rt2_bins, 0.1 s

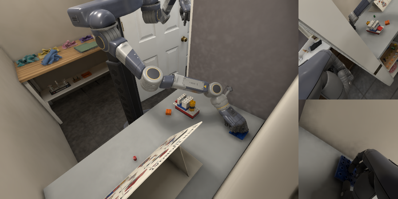R 735 -165 7, 19 -8 -98, 91 -37 20, 11, tips 17 28 106, 18 64 108, 6 44 65, -10 41 58, -21 40 53. L 283 301 348, 0 0 -100, -77 64 0, 0, tips 21 -44 80, 17 -48 125, 6 -43 75, -10 -41 66, -23 -38 59. Base. Camera 649 -700 651, -45 58 -67, 85 51 -13

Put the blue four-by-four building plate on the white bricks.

0 124 129 138 128 128 128 255 128 128 128 128 128 128 128 128 128 128 128 128 128 128 128 128 128 128 128 128 128 255 128 128 128 128 128 128 128 128 128 128 128 128 128 128 128 128 128 128
